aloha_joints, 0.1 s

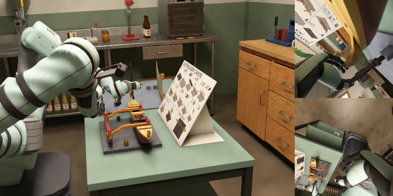R joints 99 130 -57 96 -67 132 -93, 339 -385 382, 34 93 -15, -28 -5 -96, 20, tips 13 23 105, 20 56 106, 5 56 105. L joints 91 92 -91 121 51 -121 73, 540 496 146, 1 99 -15, -100 0 -4, 26, tips 13 -20 105, 20 -58 105, 6 -59 106. Torso joints 134. Base. Camera 318 -1127 626, 17 93 -32, 98 -19 -5
[1.589, 1.599, -1.591, 2.110, 0.892, -2.118, 1.282, 0.32, 0.013, -0.020, 0.105, 0.020, -0.058, 0.105, 0.006, -0.059, 0.106, 1.734, 2.271, -0.988, 1.680, -1.163, 2.310, -1.619, 0.25, 0.013, 0.023, 0.105, 0.020, 0.056, 0.106, 0.005, 0.056, 0.105, 0.134, 0.000, 0.000, 0.000]

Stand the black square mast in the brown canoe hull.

[1.575, 1.583, -1.603, 2.099, 0.880, -2.133, 1.267, 0.32, 0.013, -0.020, 0.105, 0.020, -0.059, 0.106, 0.006, -0.059, 0.106, 1.734, 2.271, -0.988, 1.680, -1.163, 2.310, -1.619, 0.25, 0.012, 0.024, 0.104, 0.020, 0.056, 0.105, 0.006, 0.056, 0.106, 0.134, 0.000, 0.000, 0.000]
